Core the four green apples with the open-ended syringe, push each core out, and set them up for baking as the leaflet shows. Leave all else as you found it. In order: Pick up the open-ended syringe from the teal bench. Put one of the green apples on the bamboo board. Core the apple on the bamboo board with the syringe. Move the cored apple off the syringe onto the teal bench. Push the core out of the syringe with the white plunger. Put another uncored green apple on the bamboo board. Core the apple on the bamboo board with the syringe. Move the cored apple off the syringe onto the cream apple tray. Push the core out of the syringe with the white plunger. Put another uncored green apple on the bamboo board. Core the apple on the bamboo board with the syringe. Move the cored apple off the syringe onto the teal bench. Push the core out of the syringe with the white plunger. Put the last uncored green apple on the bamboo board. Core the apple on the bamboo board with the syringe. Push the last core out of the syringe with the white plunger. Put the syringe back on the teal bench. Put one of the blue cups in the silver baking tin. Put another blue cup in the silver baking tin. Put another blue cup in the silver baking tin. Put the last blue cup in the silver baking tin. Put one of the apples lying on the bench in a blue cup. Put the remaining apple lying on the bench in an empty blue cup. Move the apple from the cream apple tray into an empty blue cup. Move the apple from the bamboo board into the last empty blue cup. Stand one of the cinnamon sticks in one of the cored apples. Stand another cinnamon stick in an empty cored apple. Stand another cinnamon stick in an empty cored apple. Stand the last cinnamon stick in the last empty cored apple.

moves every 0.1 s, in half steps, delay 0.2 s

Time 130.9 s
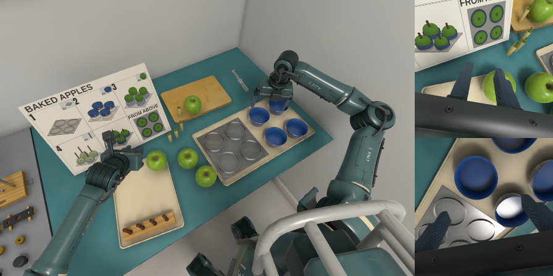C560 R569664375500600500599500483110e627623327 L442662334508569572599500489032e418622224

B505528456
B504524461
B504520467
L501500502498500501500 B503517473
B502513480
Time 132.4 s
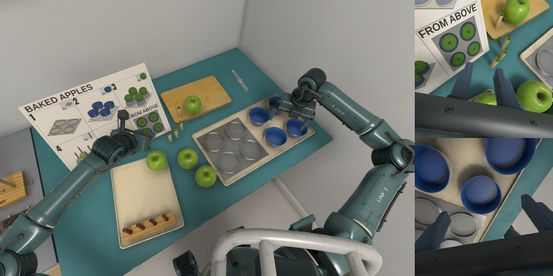C560 R578666358500600500592500462110e628623304 L450662348523570568595500467032e404621243

R499536498
hold
hold
hold
R502520496502502499500
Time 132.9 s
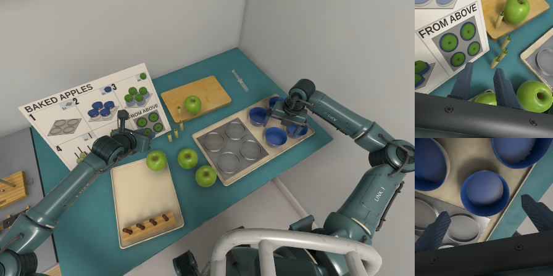C560 R577673358500600499592500462110e629625304 L450662348523570568595500467032e404621243

R503540493
R504550495
R503548501
R501548502
R502542503
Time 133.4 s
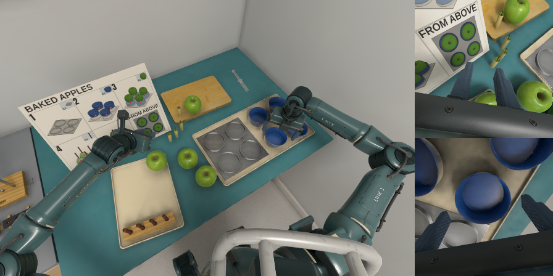C560 R577681357500600500592500461110e630627303 L450662348523570568595500467032e404621243

R502526503
hold
hold
R499500498500500500476
hold
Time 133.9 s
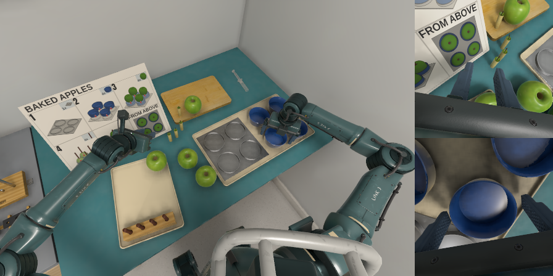C560 R578689357500600500592500461110e630630304 L450662348523570568595500467032e404621243

R500500500
hold
hold
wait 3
R500470500
R491444496501498502500e500478496
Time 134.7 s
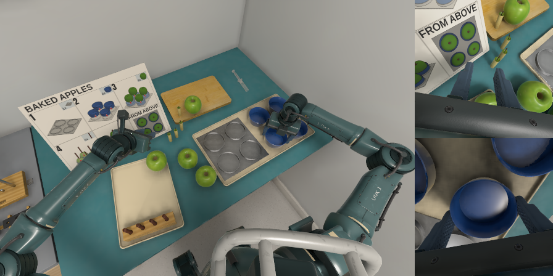C560 R577689357500600500592500461091e630630304 L450662348523570568595500467032e404621243

R453452482501494502500
R417478464500488500500
R396498454500486500500
R395504452500486500500
R415510461498488501500
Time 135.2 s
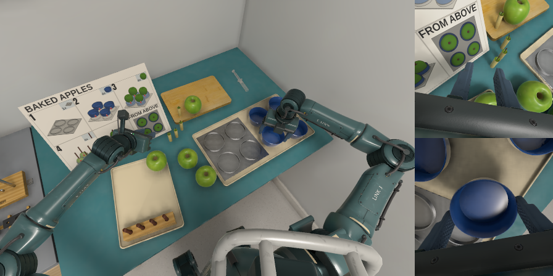C560 R569680353500600501594500465091e627625305 L450662348523570568595500467032e404621243

R442514475498492501500
R471510487
R491502496501498502500
hold
hold
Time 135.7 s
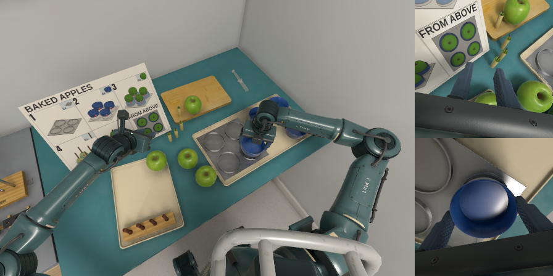C560 R550683344500600500596500473091e618623312 L450662348523570568595500467032e404621243

R500500500
hold
R500502500
R501506502499500498500
R503510501e496492500
R503510501e500498500
R501510502e498500501
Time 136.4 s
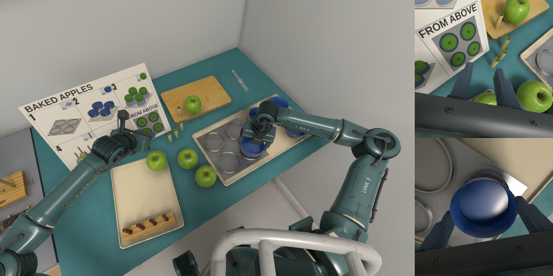C560 R550683344500600500597500474091e618624312 L450662348523570568595500467032e404621243

R500512500e501506502
R500510500e498502501
R502510499e498502501
R500510500
R500512500
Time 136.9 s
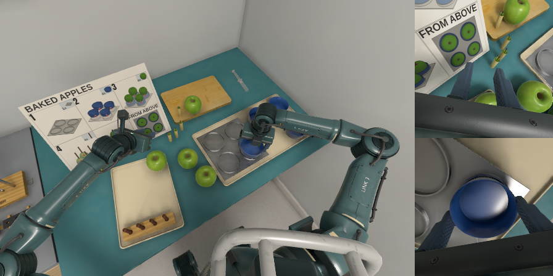C560 R551687345500600500597500474091e618624312 L450662348523570568595500467032e404622243

R500510500
R500500500
hold
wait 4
R500500500500500500519
hold
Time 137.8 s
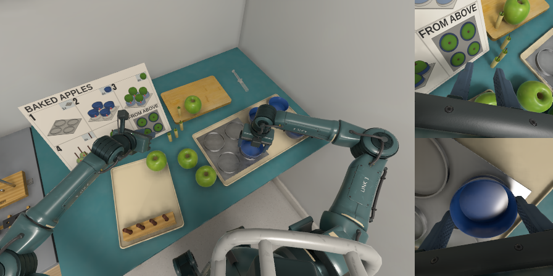C560 R550688345500600500597500474091e618624313 L450662348523570568595500467032e404621243

hold
hold
hold
hold
R502472503
R505446516503500501500
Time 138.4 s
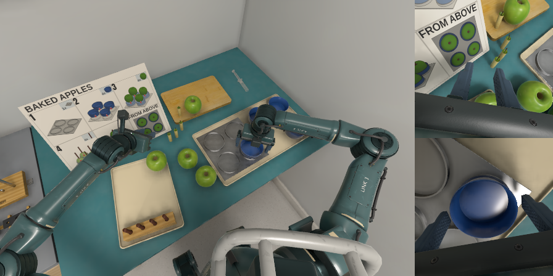C560 R550688345500600500597500474110e618624313 L450662348523570568595500467032e404621243

R514446550504502500500
R525464583508502498500
R532476602510502496500
R536482607511502495500
R537480606514502496500
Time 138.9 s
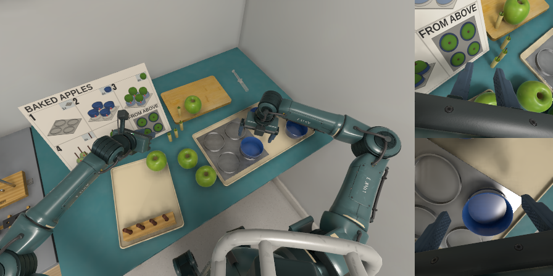C560 R553678354501600503596500473110e616622313 L450662348523570568595500467032e404621243

R539480601516502495500
R533480581516502495500e476490510
R525482560514502496500
R513488532508502498500
hold
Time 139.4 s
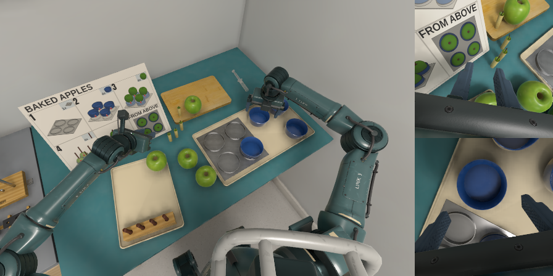C560 R562672381504599515596500471110e609621316 L450662348523570568595500467032e404622243

R499502503
hold
R500500500
R500504500
R498524501
R497548499
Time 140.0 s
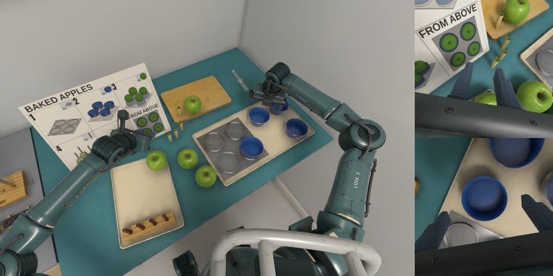C560 R564671385506598518596500470110e608620317 L450662348523570568595500467032e404622243

R500558500
R501558502
R502552503
R502548503
R502530503
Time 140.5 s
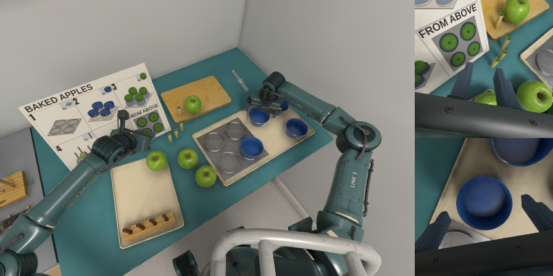C560 R564684385506598518595500470110e608625318 L450662348523570568595500467032e404622243

hold
hold
R499498498500498500476
hold
R500500500
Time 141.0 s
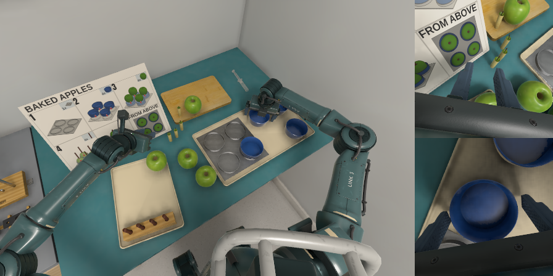C560 R564689386505598518595500470110e608627318 L450662348523570568595500467032e404622243

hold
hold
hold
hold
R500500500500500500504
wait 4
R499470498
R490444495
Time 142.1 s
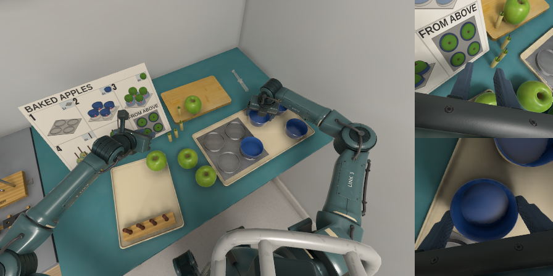C560 R564689386505598518596500471093e608627318 L450662348523570568595500467032e404622243

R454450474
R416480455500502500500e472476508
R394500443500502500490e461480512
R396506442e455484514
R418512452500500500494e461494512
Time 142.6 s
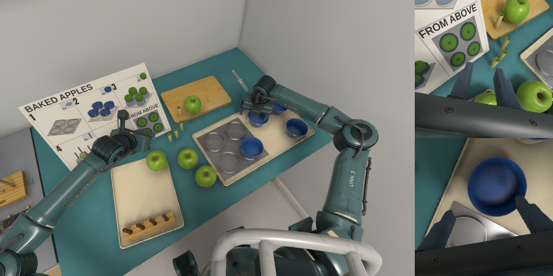C560 R549680377506598518595500470092e603621319 L450661348523570568595500467032e404621243

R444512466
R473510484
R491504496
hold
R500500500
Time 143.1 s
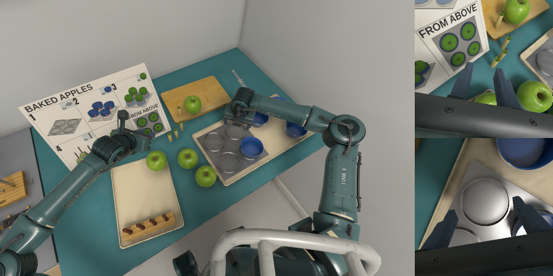C560 R537683370506598519595500470086e597621321 L450662348523570568595500467032e404622243

R500498500500500500524
R508482505
R521462511
R549458526
R577468542
R591478549
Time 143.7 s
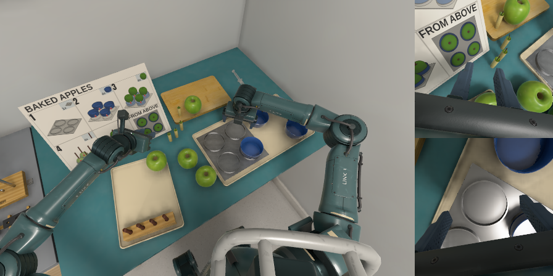C560 R538679371506598518595500470109e598619320 L450662348523570568595500467032e404622243

R590480548
R576482540
R558486530
R534492517
hold
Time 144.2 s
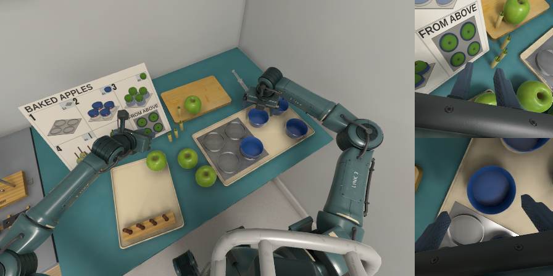C560 R561672383506598518595500470110e608621317 L450662348523570568595500467032e404622243

hold
hold
hold
R496524498
R492548495
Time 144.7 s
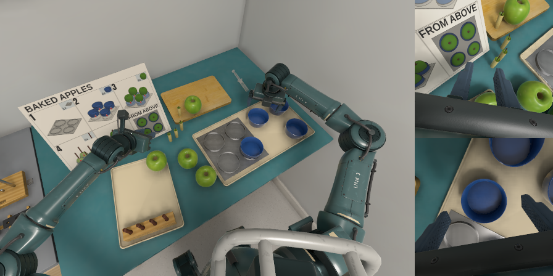C560 R564671385506598519595500470110e608621317 L450662348523570568595500467032e404622243

R495560496e500514504
R500558500
R501552502
R502548503
R501528502
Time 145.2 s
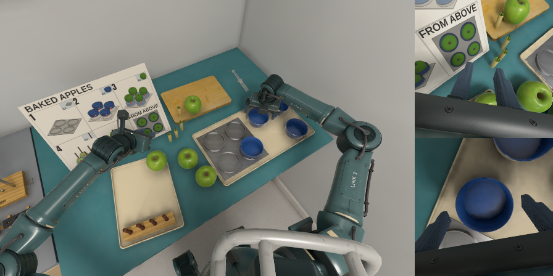C560 R563684384506598518595500470110e609624318 L450661348523570568595500467032e404621243

R500510500
R500500500
R500500500500500500476
hold
hold
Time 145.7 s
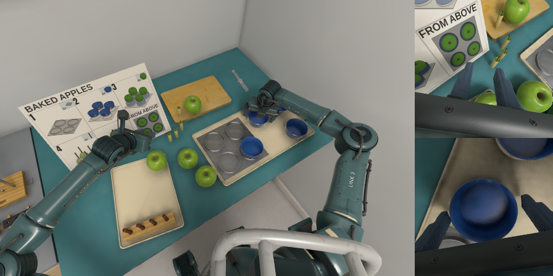C560 R563689385506598518595500470110e609626318 L450662348523570568595500467032e404621243

hold
hold
hold
hold
R500500500500500500504
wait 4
R498470501
R491444496
R455450476
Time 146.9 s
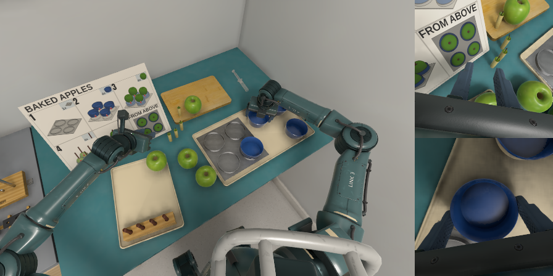C560 R563688384506598518595500470093e609626318 L450662348523570568595500467032e404622243

R419480456
R399498447
R398504445e453484515
R419510456498500501500e458488512
R443512469
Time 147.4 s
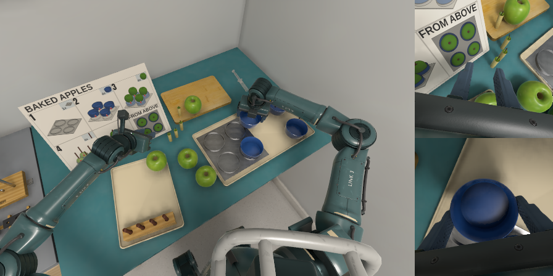C560 R546681375506598519595500470093e601621320 L450662348523570568595500467032e404621243

R473510484
R491504494
hold
hold
hold
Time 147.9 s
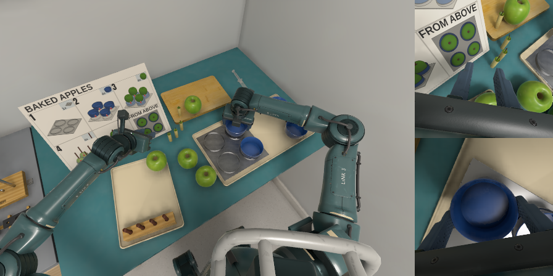C560 R536683369506598518595500470093e597621321 L450662348523570568595500467032e404622243

R501504502
R502508503
R504510502
R503508501
R501508502
R500510500
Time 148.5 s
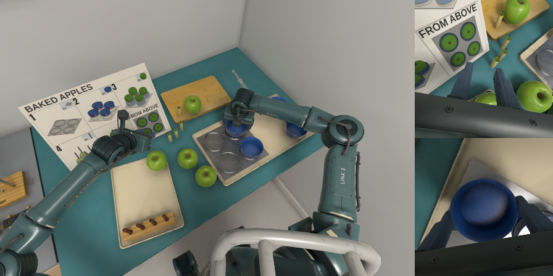C560 R537685370506598518595500470093e597622321 L450662348523570568595500467032e404622243

R500510500
R500510500
R500510500
R500510500
R500510500
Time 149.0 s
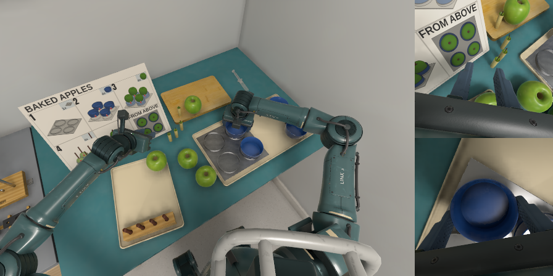C560 R536688370506598518595500470093e597623322 L450662348523570568595500467032e404622243

R500510500
R500500500
hold
hold
hold
